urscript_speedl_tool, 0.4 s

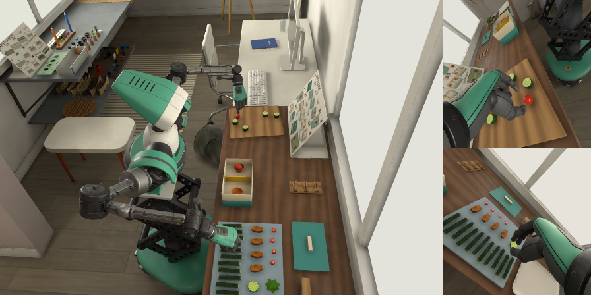R -57 1158 699, 0 100 0, 100 0 9, 11, tips 15 33 125, 24 60 125, 6 60 125, -10 40 66, -21 39 60. L 6 1281 1660, 1 100 -1, -9 1 100, 23, tips 15 -20 125, 15 -73 125, 7 -43 74, -10 -41 66, -22 -39 59. Base. Camera 2214, -5 69 72, 100 7 0

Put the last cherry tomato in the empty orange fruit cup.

speedl(in_tool([0.000, 0.000, 0.000, 0.00, 0.00, 0.00]), a=5) # right
rq_move(223) # right
set_thumb([0.000, 0.000, 0.000]) # right
set_index([0.000, 0.000, 0.000]) # right
set_middle([0.000, 0.000, 0.000]) # right
set_ring([0.000, 0.000, 0.000]) # right
set_little([0.000, 0.000, 0.000]) # right
speedl(in_tool([0.002, -0.001, 0.068, -0.01, 0.00, 0.01]), a=5) # left
rq_move(193) # left
set_thumb([0.000, 0.000, 0.000]) # left
set_index([0.000, 0.000, 0.000]) # left
set_middle([0.000, 0.000, 0.000]) # left
set_ring([0.000, 0.000, 0.000]) # left
set_little([0.000, 0.000, 0.000]) # left
set_base([0.000, 0.000, 0.000])
